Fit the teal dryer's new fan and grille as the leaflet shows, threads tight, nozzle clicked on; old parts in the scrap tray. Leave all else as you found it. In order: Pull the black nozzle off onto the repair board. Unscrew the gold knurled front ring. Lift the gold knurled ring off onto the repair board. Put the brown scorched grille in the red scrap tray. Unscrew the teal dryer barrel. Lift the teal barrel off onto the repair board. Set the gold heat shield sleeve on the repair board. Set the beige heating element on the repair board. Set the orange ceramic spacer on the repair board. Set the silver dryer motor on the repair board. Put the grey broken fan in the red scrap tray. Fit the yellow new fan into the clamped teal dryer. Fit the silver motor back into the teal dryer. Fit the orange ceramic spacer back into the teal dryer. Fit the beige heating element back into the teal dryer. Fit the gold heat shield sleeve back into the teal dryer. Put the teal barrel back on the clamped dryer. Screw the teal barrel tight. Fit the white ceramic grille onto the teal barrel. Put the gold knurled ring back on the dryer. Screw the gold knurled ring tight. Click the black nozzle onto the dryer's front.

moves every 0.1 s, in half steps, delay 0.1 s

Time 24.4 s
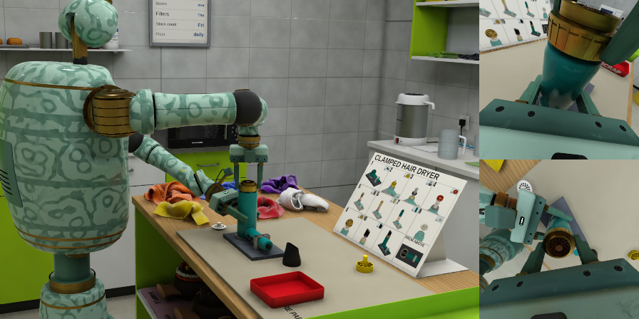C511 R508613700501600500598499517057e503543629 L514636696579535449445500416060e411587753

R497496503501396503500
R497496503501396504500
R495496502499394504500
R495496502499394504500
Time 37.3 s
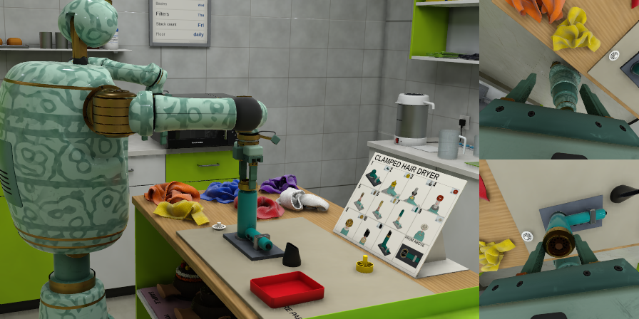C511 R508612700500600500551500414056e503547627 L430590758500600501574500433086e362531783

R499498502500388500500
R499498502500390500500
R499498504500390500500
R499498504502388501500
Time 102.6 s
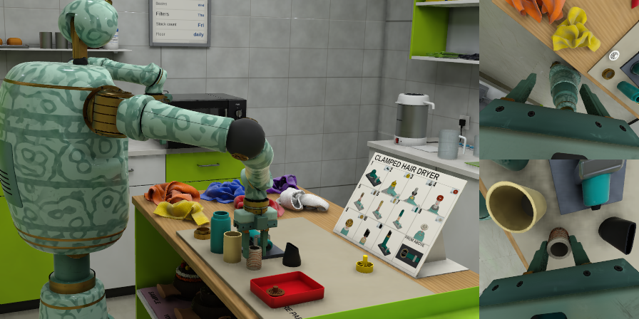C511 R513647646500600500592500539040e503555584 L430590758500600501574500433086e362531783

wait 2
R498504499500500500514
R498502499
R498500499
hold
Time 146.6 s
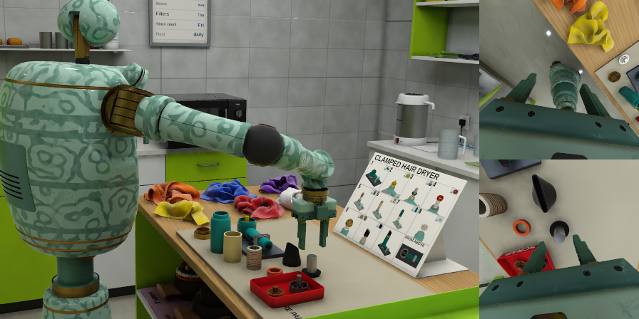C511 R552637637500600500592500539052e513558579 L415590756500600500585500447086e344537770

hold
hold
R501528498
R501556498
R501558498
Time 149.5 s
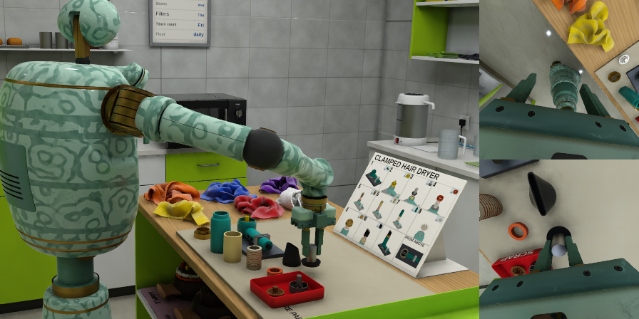C511 R551640638500600500592500539026e513560581 L415590756500600500585500447086e344537770

R466410550
R457424566
R449440576
R444454584
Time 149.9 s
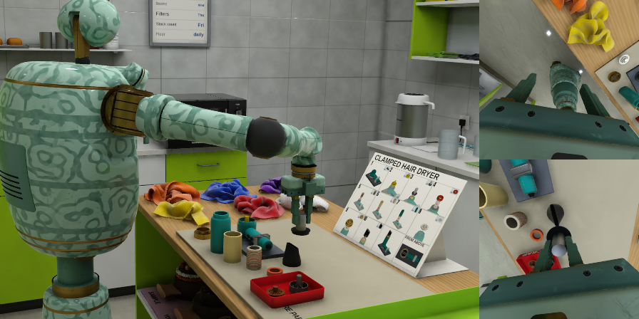C511 R543622649500600500592500539026e514554582 L415590756500600500585500447086e344537770

R441464588
R440476589500498500500
R438486589
R438494589
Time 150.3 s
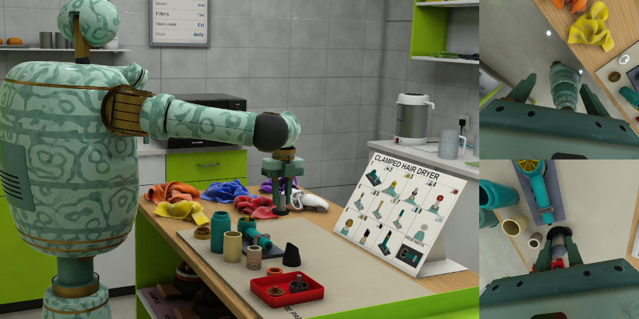C511 R530615668500600500592500540026e517553594 L415590756500600500585500447086e344537770

R439500591
R440508589
R439516587
R446526579
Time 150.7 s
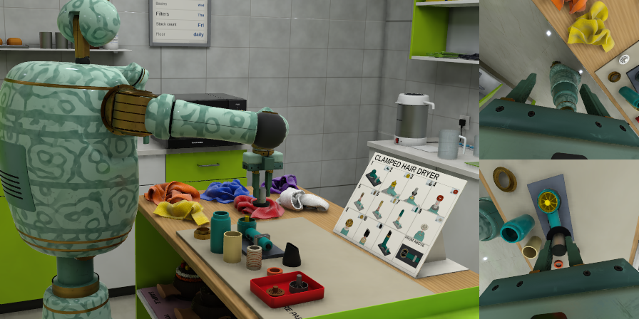C511 R517616687500600500592501539026e517555612 L415590756500600500585500447086e344537770

R457532566
R472530539
R486524516
R496514505
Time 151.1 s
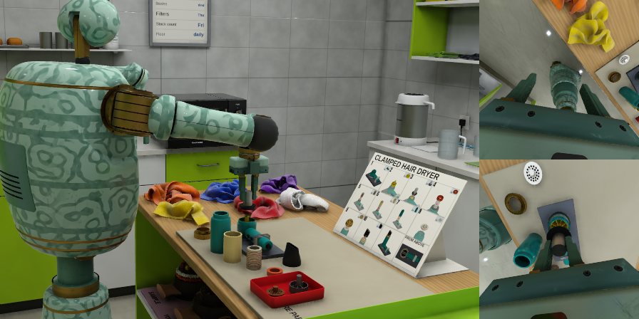C511 R508623699500600500592501540026e514559627 L415590756500600500585500447086e344537770

R499506502
R500502500
hold
hold
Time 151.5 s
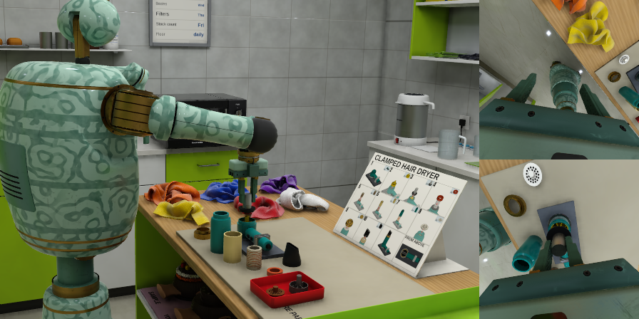C511 R508624700499600500592501539026e513560628 L415590756500600500585500447086e344537770

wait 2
R500502500
R502508501
R500520500
R501530498
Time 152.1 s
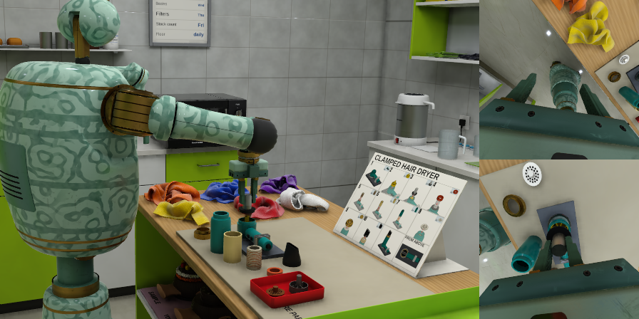C511 R508625700499600500592501540026e513561628 L415590756500600500585500447086e344537770

R501532498
R500528500
R498516499
hold
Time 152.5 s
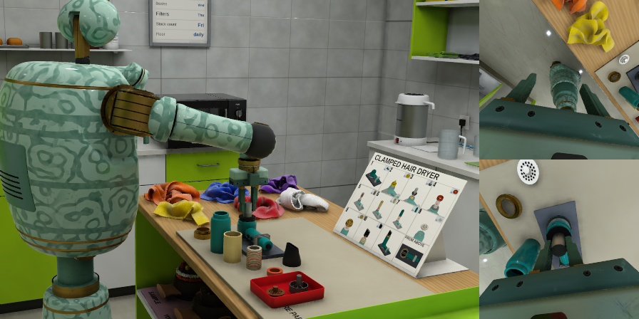C511 R508632700499600500592501539026e512564628 L415590756500600500585500447086e344537770

hold
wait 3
R501498498
hold
R500498500
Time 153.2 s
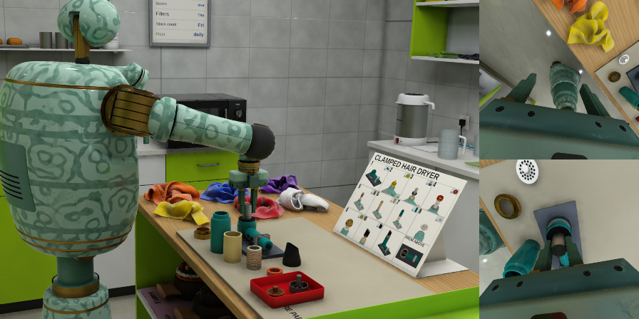C511 R508633700499600500592501539026e512565628 L415590756500600500585500447086e344537770

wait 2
R500496500500500500514
hold
R500496500
hold
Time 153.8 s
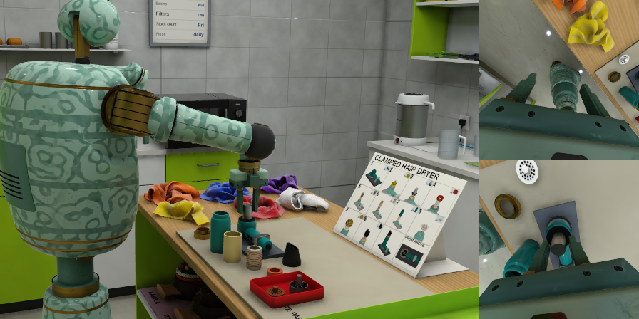C511 R509632700499600500592501539040e512565628 L415590756500600500585500447086e344537770

R499498497
hold
hold
hold
R500466500e505490498
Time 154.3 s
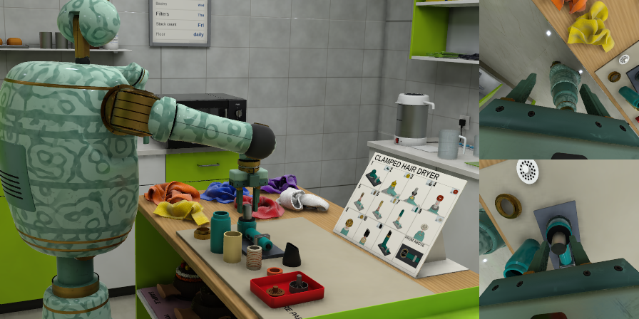C511 R508632700499600500592501539040e512564628 L415590756500600500585500447086e344537770

R501436496500500500505
R505432472
R513448443500500500509
R523466415
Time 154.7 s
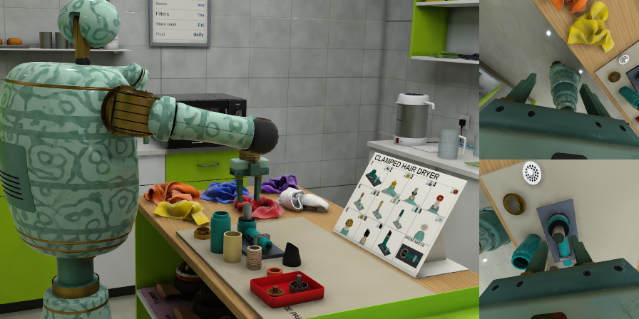C511 R509622698500600500592500540045e515560625 L415590756500600500585500447086e344537770

R527482397498500499506
R529496390
R529506390499500502506
R527516389
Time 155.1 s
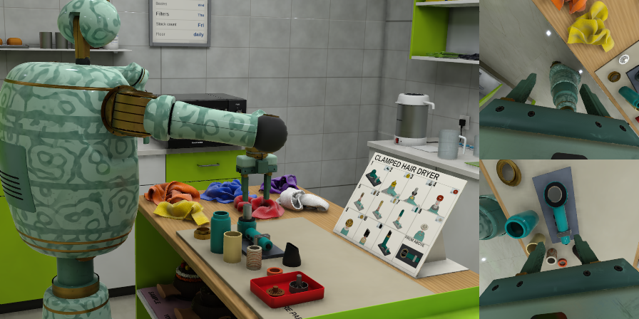C511 R515617677501600500592499540057e518556604 L415590756500600500585500447086e344537770

R527524391497500501505
R527534395498500499500
R526546399
R525560409
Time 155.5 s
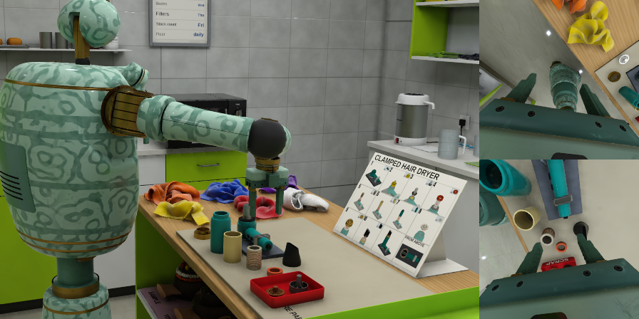C511 R522622654500600500592500540068e515555582 L415590756500600500585500447086e344537770

R521572420
R517580438
R512578460
R505558480
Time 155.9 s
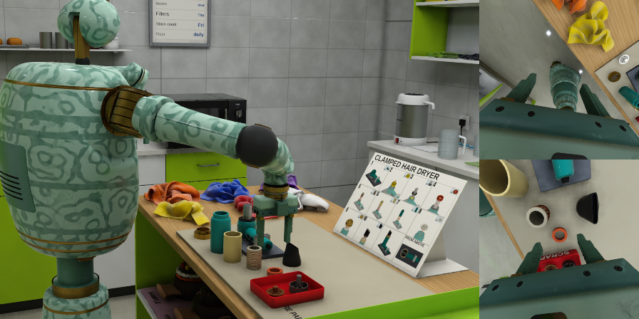C511 R526637637500600500592500540068e510557570 L415590756500600500585500447086e344537770

R500536494
R499518497
R500508500
hold
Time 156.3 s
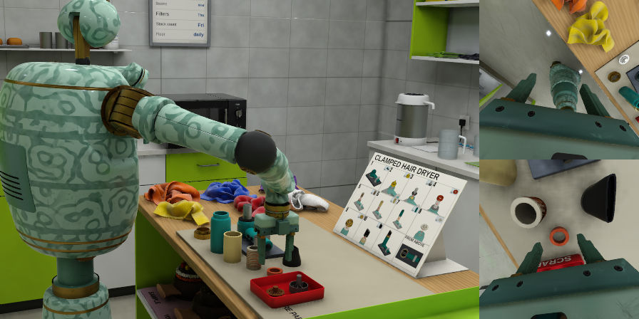C511 R527647634500600500592500540068e509560571 L415590756500600500585500447086e344537770

R500500500
hold
hold
R498518499
R500534500
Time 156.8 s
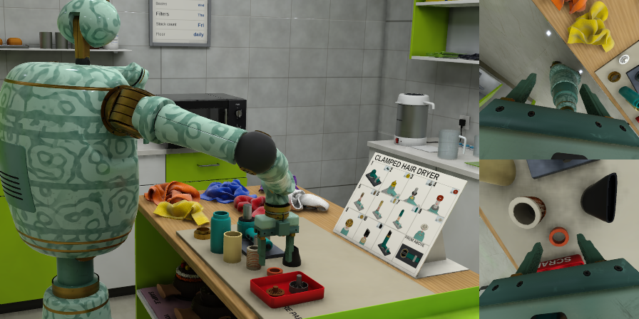C511 R527647634500600500592500539068e509560571 L415590756500600500585500447086e344537770

R500534500
R500524500
hold
R499502497
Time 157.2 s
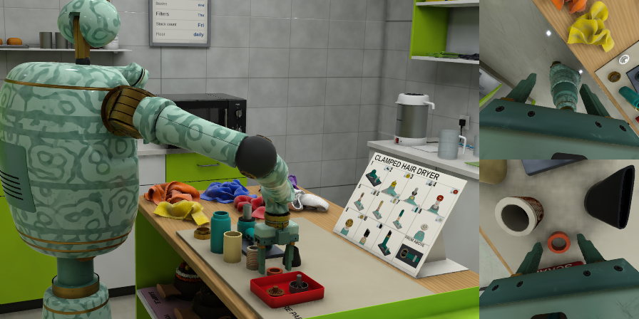C511 R527654634500600500592500539068e509563573 L415590756500600500585500447086e344537770

hold
R500500500
R500500500500500500467
hold
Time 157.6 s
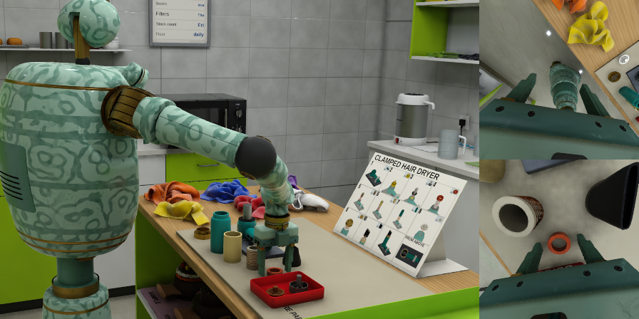C511 R527654634500600500592500539068e509564573 L415590756500600500585500447086e344537770

hold
hold
hold
R500498500500500500492
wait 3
R500486500
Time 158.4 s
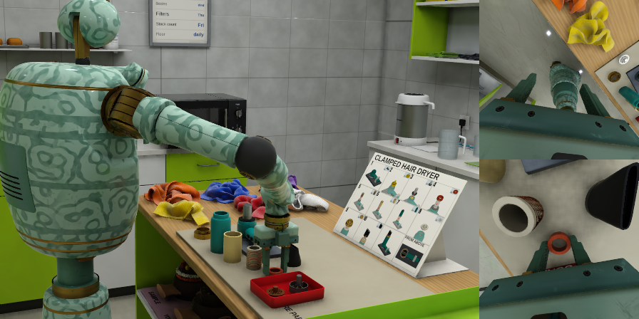C511 R527654634500600500592500539042e509564573 L415590756500600500585500447086e344537770

R499466502
R498438506
R493418515
R490410528
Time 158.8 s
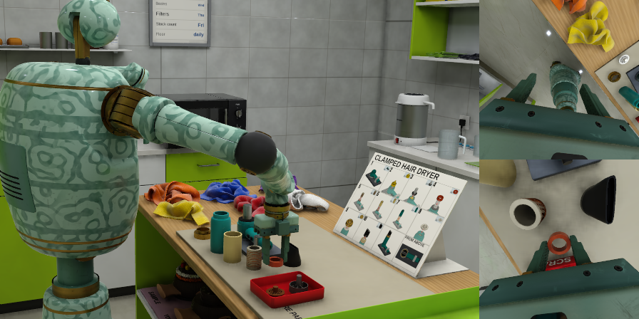C511 R527645635501600500592499539042e509561571 L415590756500600500585500447086e344537770

R487412544
R484422560499500502500
R479432573
R479444581
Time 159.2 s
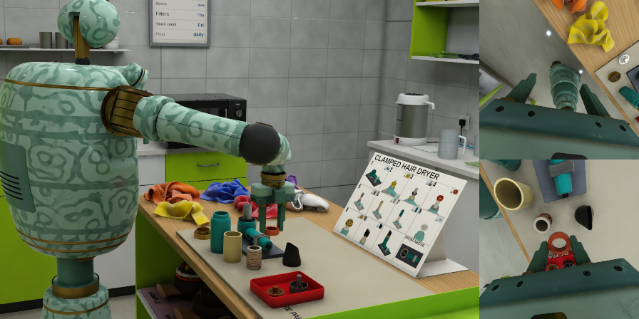C511 R524627646500600500592500539042e511556574 L415590756500600500585500447086e344537770

R476452589
R475464593
R474472595
R473480597
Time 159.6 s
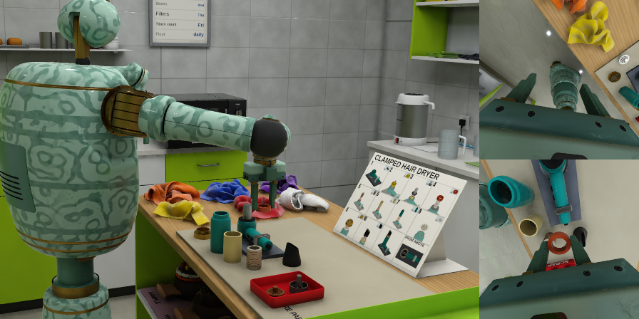C511 R518617665500600499592501539042e516556590 L415590756500600500585500447086e344537770

R473486597
R471494598503500499500
R472504594
R476514583
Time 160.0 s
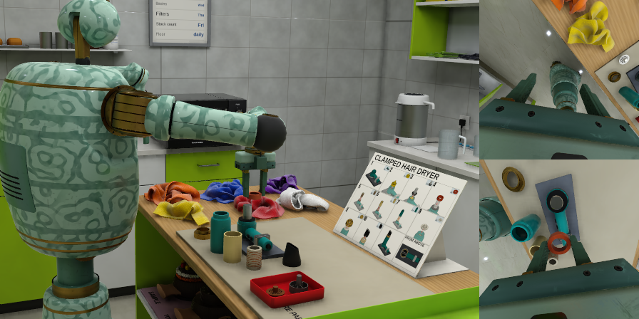C511 R512615686500600500592501539042e517556611 L415590756500600500585500447086e344537770

R481522568
R489524545
R495520520
R498512506
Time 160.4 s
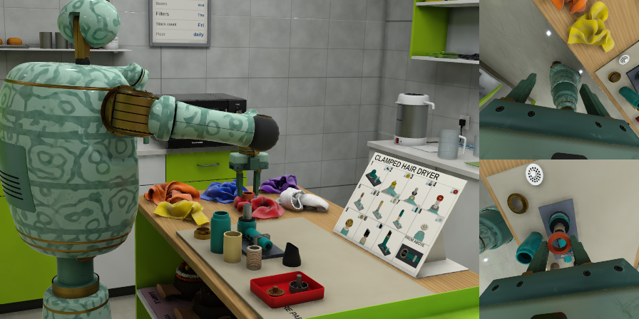C511 R508619699500600500592500539042e514559626 L415590756500600500585500447086e344537770

R499506502
hold
hold
hold
hold
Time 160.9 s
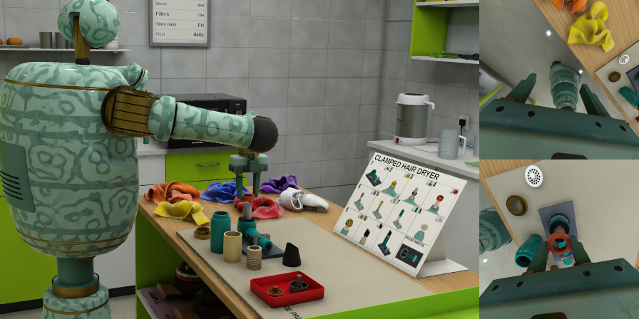C511 R508621700500600500592500539042e514560627 L415590756500600500585500447086e344537770

R500506500
R499514502
R499524502
R499534502
R500544500
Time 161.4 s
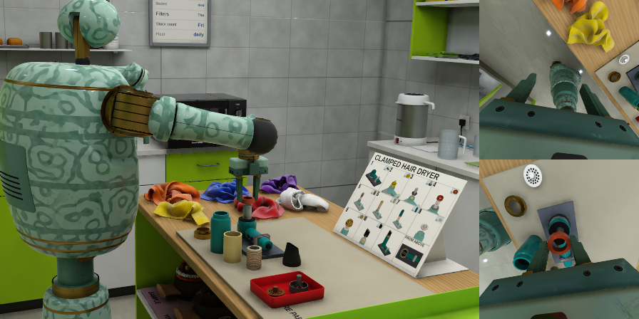C511 R508624700500600500592500539042e513562627 L415590756500600500585500447086e344537770

R501550498
R500544500
R500532500
R498516499
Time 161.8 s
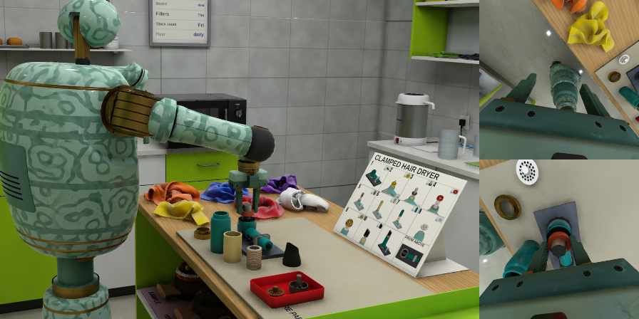C511 R508634700499600500592500539042e512567628 L415590756500600500585500447086e344537770

hold
hold
R500498500500500500514
hold
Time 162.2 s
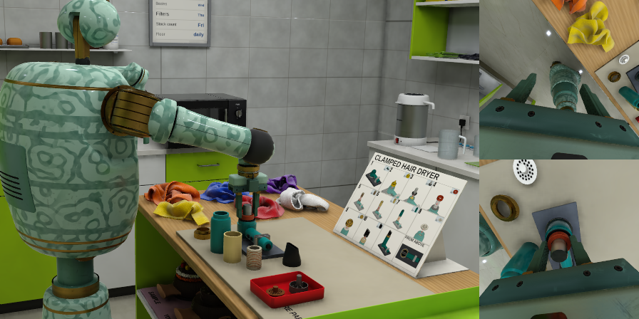C511 R508636700500600500592500539042e511568628 L415590756500600500585500447086e344537770

R500496500
hold
hold
hold
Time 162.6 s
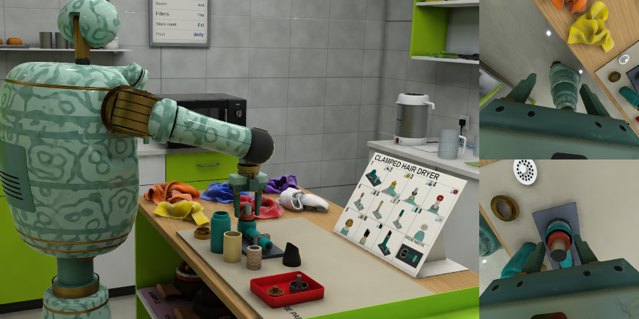C511 R508635701500600500592500539056e511568628 L415590756500600500585500447086e344537770

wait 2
R499454497
R500412494500500500503
R502414475
R502444450
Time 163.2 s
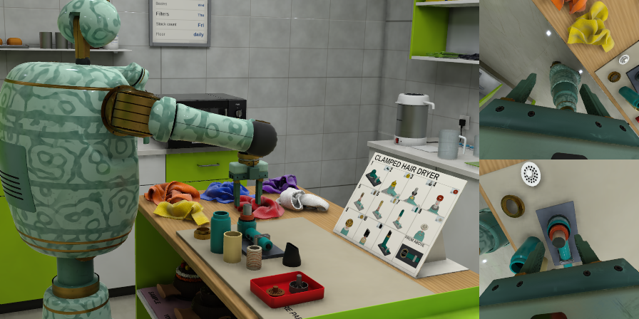C511 R509624700500600501592500539059e513562627 L415590756500600500585500447086e344537770

R505468424
R508482403499500502504
R508494395
R508502395498500499503
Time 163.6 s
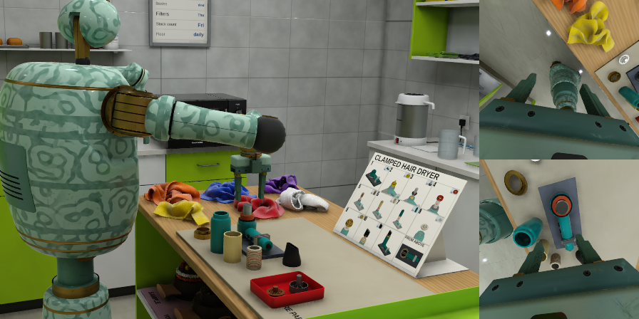C511 R510618682500600501592500539063e517557612 L415590756500600500585500447086e344537770

R508512397
R507522399
R507534399
R506544407
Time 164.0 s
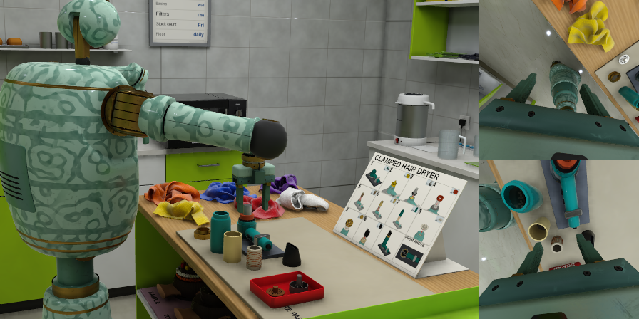C511 R512621661501600501592499539066e516556590 L415590756500600500585500447086e344537770

R505552430
R504556451
R503544473
R501530490
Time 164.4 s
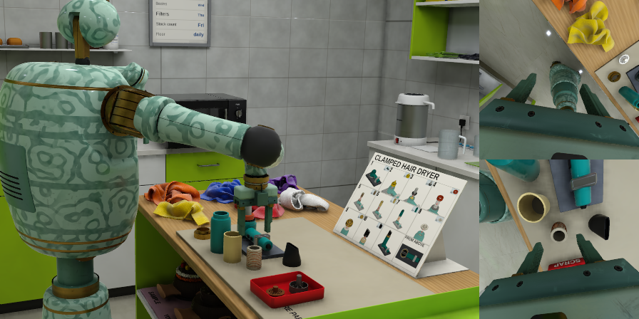C511 R513632647500600500592500539066e512558577 L415590756500600500585500447086e344537770

R499516497
R498506499
R498502499
hold
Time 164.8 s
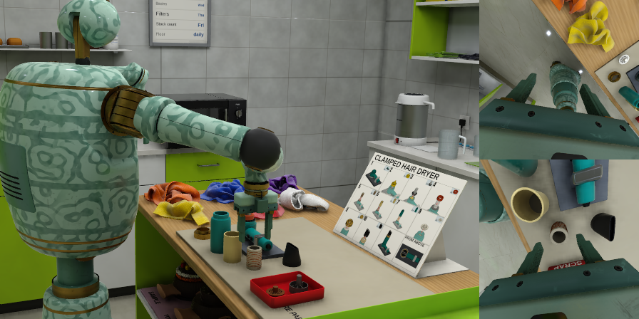C511 R513636646500600500592500539066e512560576 L415590756500600500585500447086e344537770

hold
hold
R500528500499500502500
R500554500
R500556500
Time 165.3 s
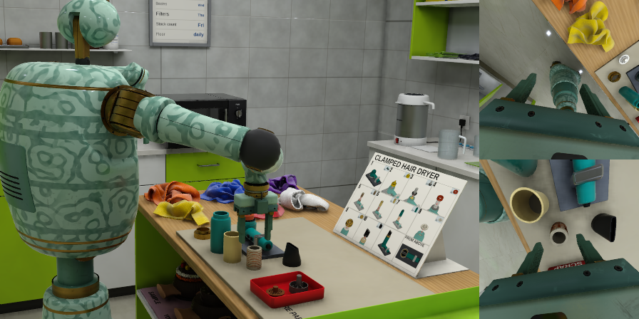C511 R513638646500600500592500539066e512561577 L415590756500600500585500447086e344537770

R499542502
R500522500
hold
hold
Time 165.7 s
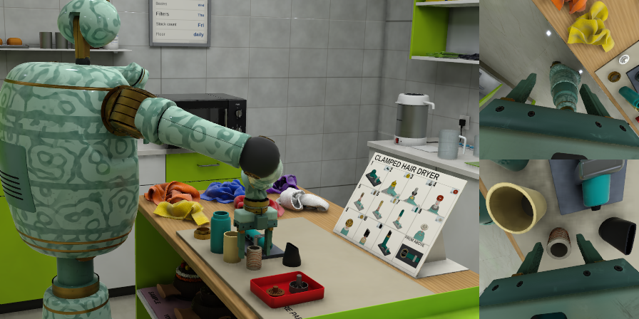C511 R513648646499600500592501539066e512565579 L415590756500600500585500447086e344537770

R500498500500500500470
hold
hold
hold
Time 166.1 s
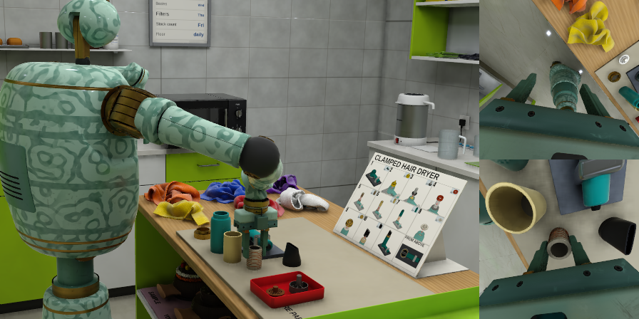C511 R513648646500600500592501539040e512565579 L415590756500600500585500447086e344537770

R498500499
R498500499500500500495
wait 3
R498486499
R499466502
R499434508
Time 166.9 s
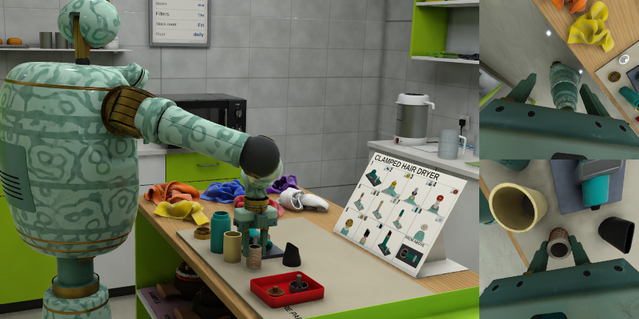C511 R513646646499600500592501539040e512564579 L415590756500600500585500447086e344537770

R499408516
R497402535500500500500
R496406554
R494416574
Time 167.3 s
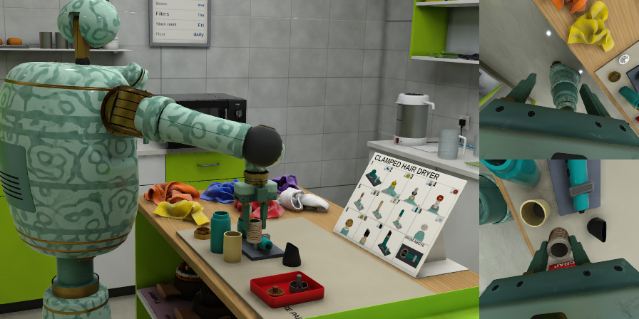C511 R513627652500600500592500539040e513558579 L415590756500600500585500447086e344537770

R491430588
R492446599
R492460603
R491472607
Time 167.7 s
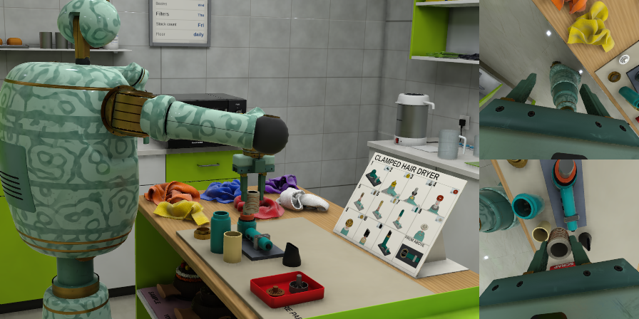C511 R511613671499600499592501539040e517555596 L415590756500600500585500447086e344537770

R490484609
R492500603
R493510589
R495516558503500497500
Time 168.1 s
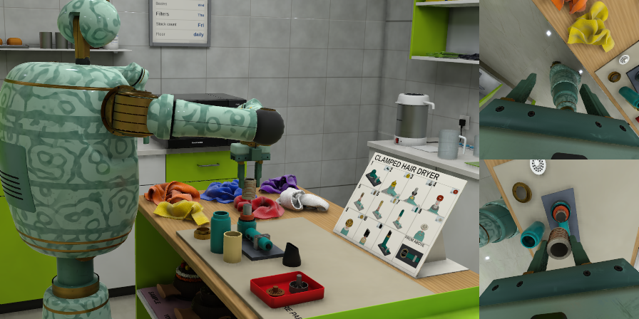C511 R509611694499600499592502539040e517554619 L415590756500600500585500447086e344537770

R499518529
R501514511
R501506503
R499502502
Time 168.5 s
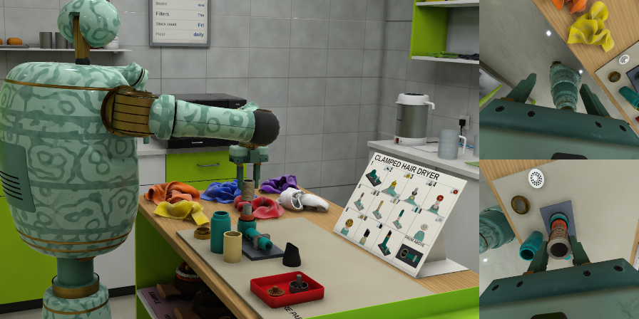C511 R508614700500600500592500539040e514555627 L415590756500600500585500447086e344537770

hold
hold
hold
R499508497
R499516497
